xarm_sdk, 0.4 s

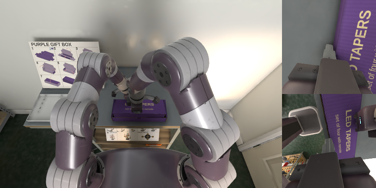R 354 20 128, 0 1 -100, 100 0 0, 0. L 484 25 29, 0 -42 -91, -100 1 0, 0. Base. Head 0 55. Camera 15 1 768, 57 0 -82, 0 -100 0
right.set_servo_cartesian([353.6, 20.0, 127.6, 180.0, -0.5, 89.8])
right.set_gripper_position(0)
left.set_servo_cartesian([484.1, 24.9, 28.6, -179.9, -24.9, -90.8])
left.set_gripper_position(0)
base.move(0.0, 0.0, 0.0)
head.move(0.0, 55.0)

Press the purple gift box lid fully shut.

right.set_servo_cartesian([365.9, 13.1, 86.5, 180.0, -0.5, 89.8])
right.set_gripper_position(4)
left.set_servo_cartesian([484.0, 24.9, 28.6, -179.9, -24.9, -90.9])
base.move(-0.1, 0.0, 0.0)
head.move(0.1, 55.1)
